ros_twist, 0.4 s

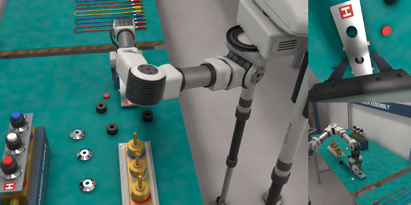R 556 -244 17, -1 0 -100, 99 -15 -1, 78. Base. Camera 747 893 959, -18 -72 -67, -97 25 0

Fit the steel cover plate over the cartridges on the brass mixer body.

twist: {linear: {x: 0.000, y: 0.000, z: 0.000}, angular: {x: 0.00, y: 0.00, z: 0.00}}
gripper: {position: 0.047}
cmd_vel: {linear: {x: 0.000, y: 0.000}, angular: {z: 0.000}}
